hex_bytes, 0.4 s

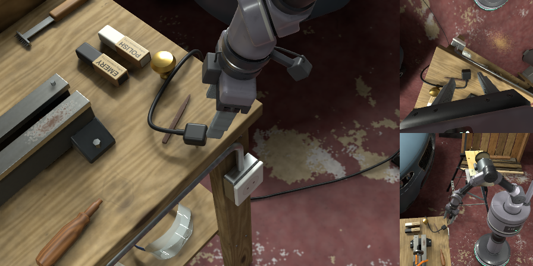R -43 745 514, -30 95 8, -1 8 -100, 63. Camera 1718, -8 84 54, 100 9 0

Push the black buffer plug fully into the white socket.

7AB80C97088D75D9FB6E7
